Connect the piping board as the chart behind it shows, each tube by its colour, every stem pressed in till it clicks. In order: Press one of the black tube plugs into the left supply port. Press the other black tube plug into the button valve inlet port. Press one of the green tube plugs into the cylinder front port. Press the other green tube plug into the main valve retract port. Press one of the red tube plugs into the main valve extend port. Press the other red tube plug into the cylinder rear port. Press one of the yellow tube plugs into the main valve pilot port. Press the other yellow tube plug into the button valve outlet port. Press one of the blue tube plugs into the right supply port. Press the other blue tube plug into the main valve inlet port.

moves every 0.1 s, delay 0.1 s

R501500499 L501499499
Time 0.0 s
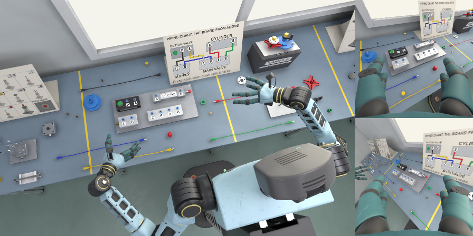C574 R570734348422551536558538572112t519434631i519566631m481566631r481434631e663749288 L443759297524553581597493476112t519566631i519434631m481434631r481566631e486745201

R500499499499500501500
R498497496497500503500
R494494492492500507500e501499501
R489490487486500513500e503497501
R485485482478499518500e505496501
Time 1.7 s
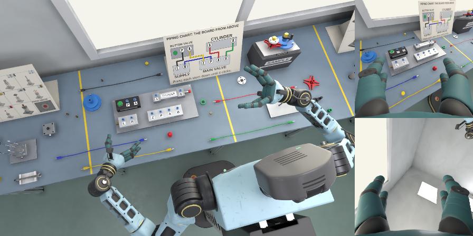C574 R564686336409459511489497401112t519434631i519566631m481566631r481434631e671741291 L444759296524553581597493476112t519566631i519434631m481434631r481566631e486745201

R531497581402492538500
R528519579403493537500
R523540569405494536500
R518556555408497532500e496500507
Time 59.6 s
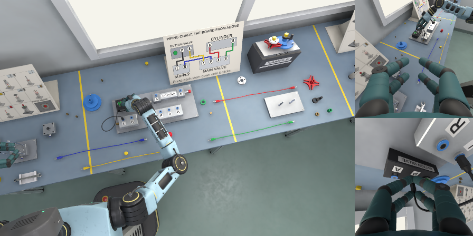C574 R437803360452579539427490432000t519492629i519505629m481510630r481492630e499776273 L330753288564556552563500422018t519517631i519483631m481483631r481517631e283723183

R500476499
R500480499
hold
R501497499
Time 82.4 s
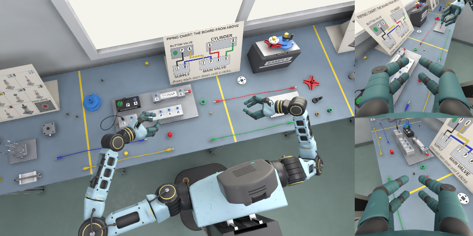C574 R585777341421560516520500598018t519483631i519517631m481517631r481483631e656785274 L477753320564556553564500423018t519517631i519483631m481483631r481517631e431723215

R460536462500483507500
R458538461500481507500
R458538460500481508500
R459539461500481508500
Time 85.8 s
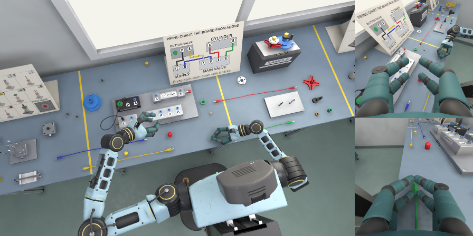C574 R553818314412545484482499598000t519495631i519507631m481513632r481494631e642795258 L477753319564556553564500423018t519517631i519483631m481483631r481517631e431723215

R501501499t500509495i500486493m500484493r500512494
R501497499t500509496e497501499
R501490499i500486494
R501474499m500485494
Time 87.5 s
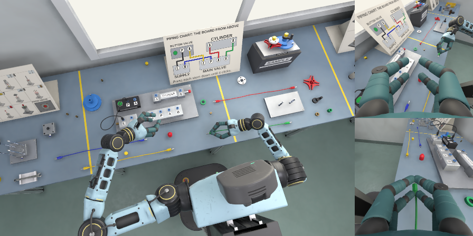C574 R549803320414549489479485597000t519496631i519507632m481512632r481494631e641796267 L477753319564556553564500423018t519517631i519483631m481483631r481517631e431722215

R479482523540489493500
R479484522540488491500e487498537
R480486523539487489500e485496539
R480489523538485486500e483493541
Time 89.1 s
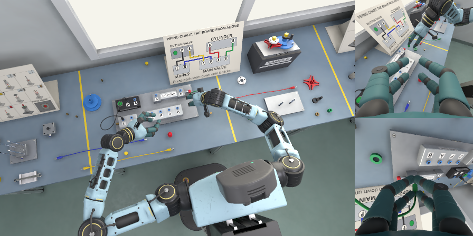C574 R519790361459586531414475456000t519496631i519507632m481511632r481494631e610772323 L476753319564556553564500423018t519517631i519483631m481483631r481517631e431723214

R480499531508480483500
R483511525505486489500
R486519518
R492517510
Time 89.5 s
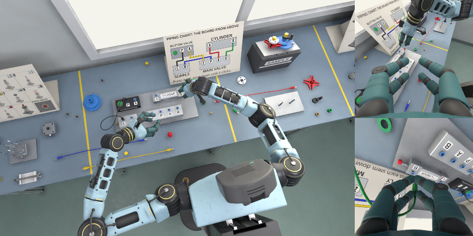C574 R511791374471591531426499433000t519496631i519507632m481511632r481494631e595760327 L476753319564556553564500423018t519517631i519483631m481483631r481517631e431722214

R497509504
hold
R501501499500500500500
R501500499
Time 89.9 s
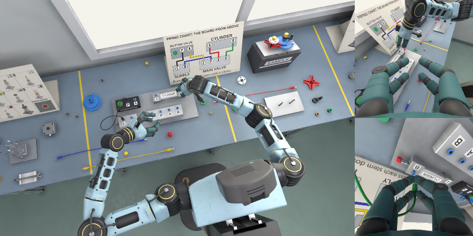C574 R510795376471590531427500432000t519496631i519507632m481511632r481494631e594761326 L477753319564556553564500423018t519517631i519483631m481483631r481517631e431722214

hold
R501501499
R503508500
R504516501501500501500
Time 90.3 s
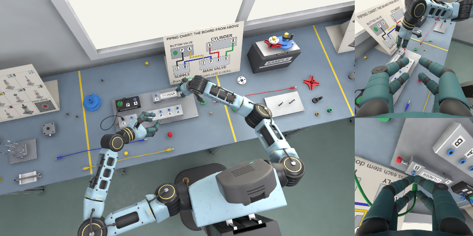C574 R510795376471591531427500432000t519496631i519507632m481511632r481494631e594761326 L476753319564556553564500423018t519517631i519483631m481483631r481517631e431723214

R504517501
R502513500
R502509500
R501508499
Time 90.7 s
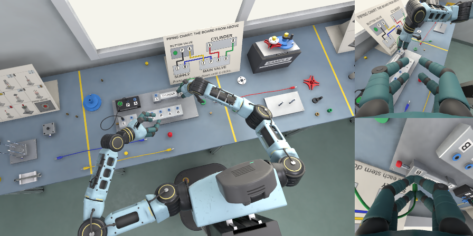C574 R510800376470590532427500432000t519496631i519507632m481511632r481494631e595763326 L477753319564556553564500423018t519517631i519483631m481483631r481517631e431723214

R501506499
hold
hold
hold
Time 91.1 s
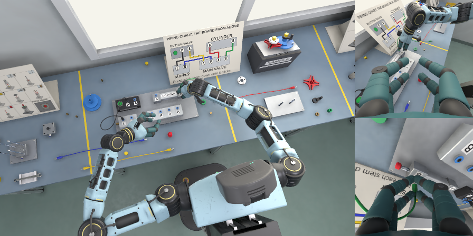C574 R510802376470590532427500432000t519496631i519507632m481511632r481494631e595764325 L477753319564556553564500423018t519517631i519483631m481483631r481517631e431722214

R501505500
R501509500
R501511500
R501510500
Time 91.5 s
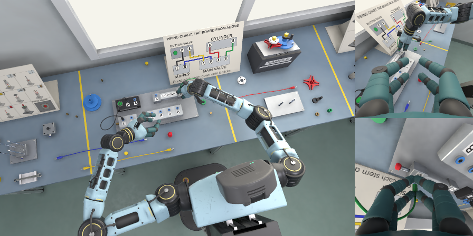C574 R510803376470590532427500432000t519496631i519507632m481511632r481494631e595764325 L477753319564556553564500423018t519517631i519483631m481483631r481517631e431723214

R501511500
R501513500499501499500
hold
hold
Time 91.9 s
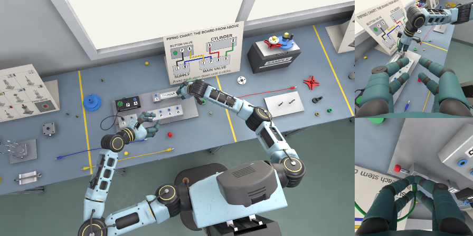C574 R510805376470590533426500432000t519496631i519507632m481511631r481494630e595765325 L477753319564556553564500423018t519517631i519483631m481483631r481517631e431723215

hold
R501502500499500499500t500507496i500489494m500488495r500510496
R501497499500500500500t500499498i500497497m500495497r500502498
R501497499t500491499i500507499m500503499r500493500
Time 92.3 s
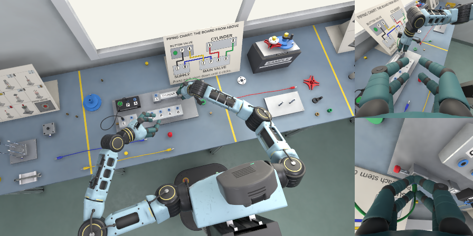C574 R510805376470589533426500432000t519495631i519507631m481511631r481494630e595765325 L477753319564556553564500423018t519517631i519483631m481483631r481517631e431723215

R503495498t500488500i500510500m500506500r500490501
R509484491m500506501r500489501
R518471482m500505501r500494501
R527462472m500502500
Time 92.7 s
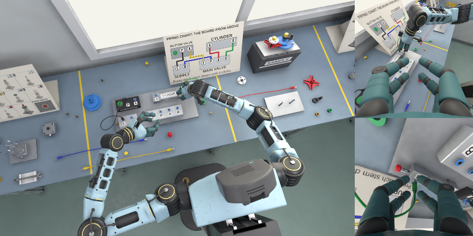C574 R512800374469589533426500433016t519483631i519516631m481517631r481483631e599765325 L476753319564556553564500423018t519517631i519483631m481483631r481517631e431723214

R534460465499501501500
R538467459495506507500
R540476457491512514500
R544481458485518521500
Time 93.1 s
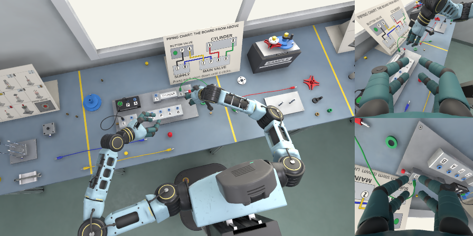C574 R525788360464588532422491438018t519483631i519517631m481517631r481483631e613768325 L476753319564556553564500423018t519517631i519483631m481483631r481517631e431723214

R547481461479522524500
R547480470475524524500
R545479480473525522500
R542478488471526520500
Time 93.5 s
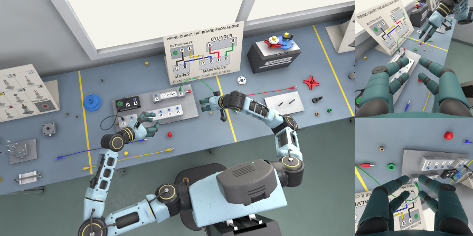C574 R538782349448582523417458463018t519483631i519517631m481517631r481483631e628775318 L477753319564556553564500423018t519517631i519483631m481483631r481517631e431723214

R540477492469527519500
R538478494469527517500
R536479495469527515500
R534479496469528513500
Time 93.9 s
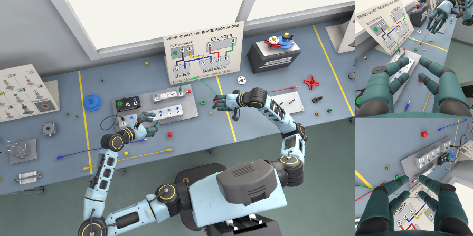C574 R553773346435574513427433516018t519483631i519517631m481517631r481483631e642778307 L477753319564556553564500423018t519517631i519483631m481483631r481517631e431723214

R533479497468529512500
R533479498468531512500
R533480498468531512500e512504483
R533481499469531511500e510505483
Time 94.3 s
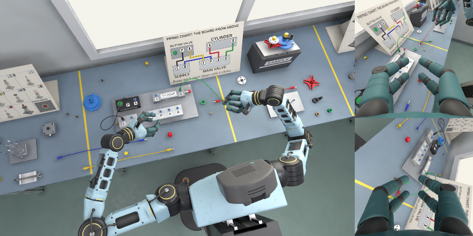C574 R565766345427568511453440564018t519483631i519517631m481517631r481483631e648779301 L477753319564556553564500423018t519517631i519483631m481483631r481517631e431723214

R532482499470529511500e510504484
R533482500471529511500e511502484
R535482500471529511500e510502484
R537482500471529511500
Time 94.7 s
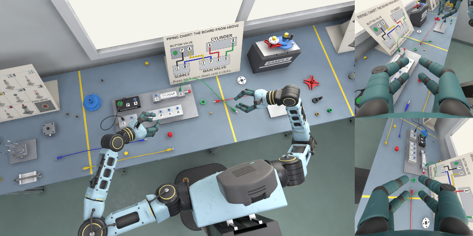C574 R575760345423562514484461591018t519483631i519517631m481517631r481483631e650780297 L477753319564556553564500423018t519517631i519483631m481483631r481517631e431723214

R538482499472528511500
R535484499475524510500
R530486499481518509500
R519491499488511505500
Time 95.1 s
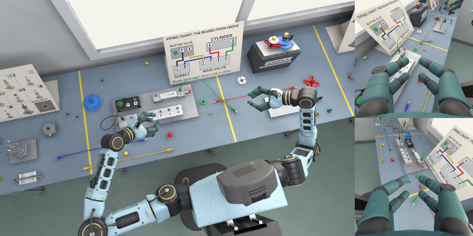C574 R588754345420557519518492598018t519483631i519517631m481517631r481483631e653781291 L477753319564556553564500423018t519517631i519483631m481483631r481517631e431722215

R509496499
hold
hold
B500499500
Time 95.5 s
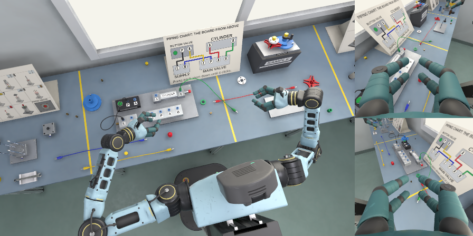C574 R591753345420556521525500597018t519483631i519517631m481517631r481483631e654781289 L477753319564556553564500423018t519517631i519483631m481483631r481517631e431722215

B500493500
B500480500
R504500500500500501500 B500466500
B499455501
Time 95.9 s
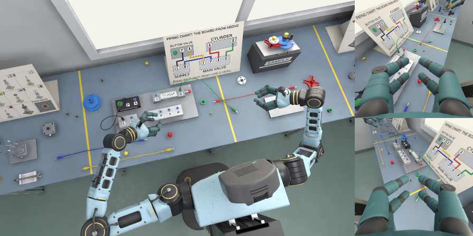C574 R595752346420557521525500597018t519483631i519517631m481517631r481483631e658781290 L481753320564556553564500423018t519517631i519483631m481483631r481517631e435722215

B499447501
B499442500
B500441500
B500445501
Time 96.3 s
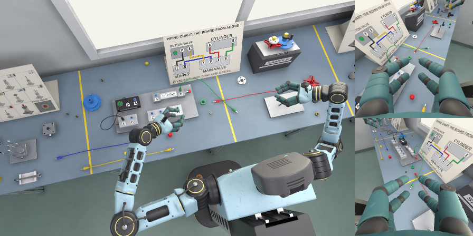C574 R620753351419556520525500597018t519483631i519517631m481517631r481483631e679781295 L506753325564556553564500423018t519517631i519483631m481483631r481517631e456722220

B499451501
B499461500
B500474500
B500488500
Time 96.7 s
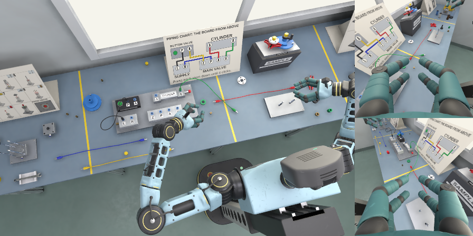C574 R641753356419555520525500597018t519483631i519517631m481517631r481483631e703781300 L527753330563557553564501423018t519517631i519483631m481483631r481517631e480722224

hold
hold
hold
hold
